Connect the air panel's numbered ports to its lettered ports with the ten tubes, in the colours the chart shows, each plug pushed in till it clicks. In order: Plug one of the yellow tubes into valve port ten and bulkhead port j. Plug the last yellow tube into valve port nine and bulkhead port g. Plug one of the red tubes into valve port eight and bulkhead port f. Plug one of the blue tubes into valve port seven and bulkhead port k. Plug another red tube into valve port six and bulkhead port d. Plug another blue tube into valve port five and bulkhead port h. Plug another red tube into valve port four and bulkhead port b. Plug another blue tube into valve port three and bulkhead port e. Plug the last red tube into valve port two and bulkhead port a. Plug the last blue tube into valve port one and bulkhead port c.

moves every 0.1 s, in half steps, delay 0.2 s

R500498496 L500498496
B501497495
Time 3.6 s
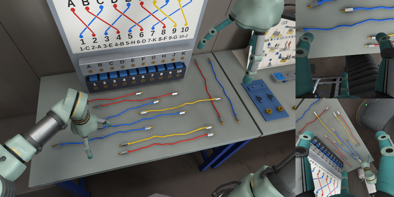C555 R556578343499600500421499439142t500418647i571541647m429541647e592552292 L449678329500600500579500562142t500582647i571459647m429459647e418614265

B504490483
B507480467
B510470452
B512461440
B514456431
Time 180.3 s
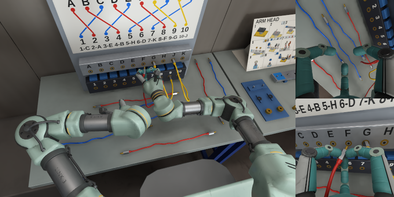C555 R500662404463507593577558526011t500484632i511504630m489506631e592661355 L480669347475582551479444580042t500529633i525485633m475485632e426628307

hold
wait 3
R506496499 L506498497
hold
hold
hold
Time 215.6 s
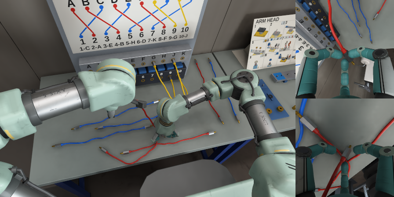C555 R523706345497600501528502404042t500471633i525514633m475514633e591630360 L472622338475586545521550416015t500518632i512493632m487493632e431567270

Rt500513500i489494500m511494500
R502496498
Rt500510500i489494500m511494500
Rt500508500i491495500
Rt500506500i495498500m505497500
Rt500497499i499500499m501499499
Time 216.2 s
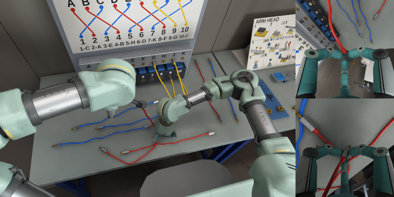C555 R523706345497600501528502404016t500484633i514508633m486508633e591630360 L472622338475586545521550416015t500518632i512493632m487493632e431566270

Rt500501495i492495493m509495493
Rt500506493i486492488m514492488
Ri488493491m512493490
Rm511494493
R502490498
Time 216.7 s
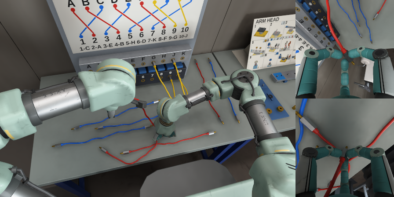C555 R523706345497600501528502404011t500485631i511506631m489506631e591630360 L472622338475586545521550416015t500518632i512493632m487493632e431567270

R504478500
R508460501500498500500
R515446505500494500500 L504500498
R529434513500488498500 L510516499498500500500
R542426522500480498500 L516538502494500499500e504516538
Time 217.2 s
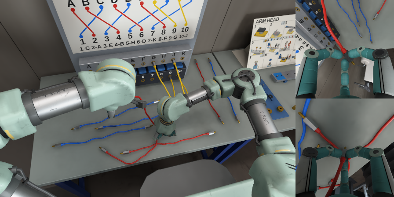C555 R523703345497600501529502404010t500485631i510506631m489505631e591627360 L472622338475586545521550416015t500518632i512493632m487493632e431566270

R557420529500472498500i490493492m510494492 L529574507486500497500
R566418534500468498500 L537604511480500496500t500493495i498505497
R570418538500466498500 L545628512475500494500
R570420538498466498500t500508495m511493491 L549638511473500495500
R568420534498466498500t500509494i489492490m513492489 L551644511473500493500
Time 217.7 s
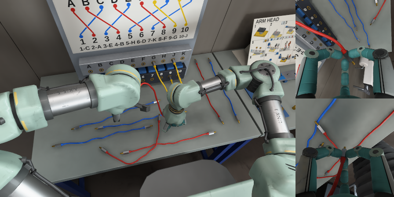C555 R532687350498600501543502410009t500485631i510505631m489505631e602617359 L476634339476589538521543413015t500518633i512493631m487493632e432569278

R565424532500468498500t500508495i490493492m511493491 L549644511473500493500e529582612
R555434527500472498500 L547644512473500493500e528596608
R542448522500478498500t500509494i489492490m513492490 L547644512473502493500
R525468512t500508496i491492492m511493492 L549646511473500493500
R513482505500494498500t500507496i492493493m510494492 L547644512475500492500
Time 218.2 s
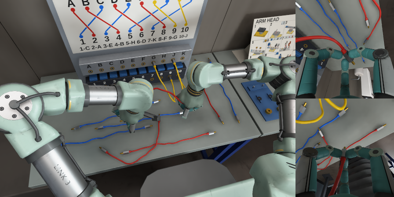C555 R547671358498600500564501424009t500485631i510505631m489505631e618609355 L486666342481596519523523406015t500518632i512493631m487493632e439583302

L543634510479500494500
L535618509481502494500
L522594504
L512572501494500497500
L504548498
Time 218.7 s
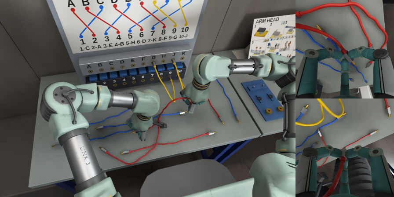C555 R551667360499600500569500428009t500485631i510504631m490505631e621607354 L497697344485599500524503403015t500518632i512493631m487493632e448606320

L502530498e503536508
L500514498e500524504
Rm509493493 Le500514502
hold
hold
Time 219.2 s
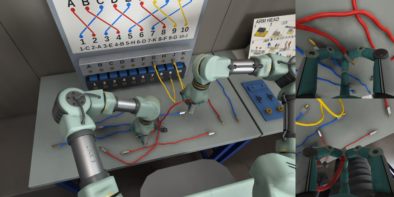C555 R551667360500600500569500427009t500485631i510504631m490505631e621607354 L498709345487599497524500403015t500518632i512493631m487493632e449616323

hold
hold
Lt500493496i499505499
R498498496
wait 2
Ri492493493m509492492
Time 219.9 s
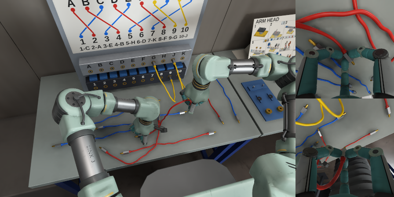C555 R550667360500600500569500427009t500485631i510504631m489505631e621607354 L498709345487599497524500403015t500518632i512493632m487493632e449616323

hold
hold
Lt500496498i499503499m501502499
L498498498t500501500i499500500m501500500
L496498496t500502500i501499500m499499500
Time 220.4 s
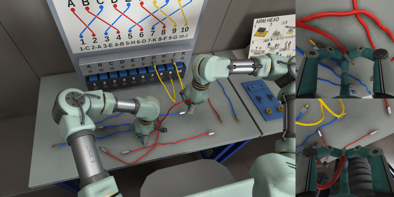C555 R550667360500600500569500427009t500485631i510504631m489505631e621607354 L498709345487599497524500403015t500518632i512493632m487493632e449616323

Lt500503500i503498500m497499500
L496498496t500504500i505498500m496498500
L494496497t500510501i511494500m490494500
R500496498 L489490495t500509500i511494500m490494500
R500492498 L485480493500502500500t500506500
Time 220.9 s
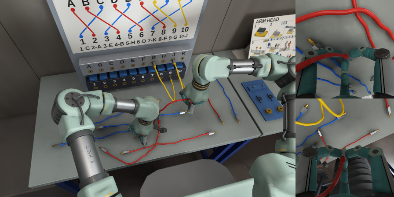C555 R550667360499600500569500427009t500485631i510504631m489504631e621607354 L498709345487599497524500403022t500522632i515491632m485491632e448616323

R502484498 L479468492500510500500i505498501
R504476498 L475458492500522498500
R508466499 L475454490499542494500
R508460499t500508495i493494494 L479456490499562490500
R508460499 L485460489499580488500
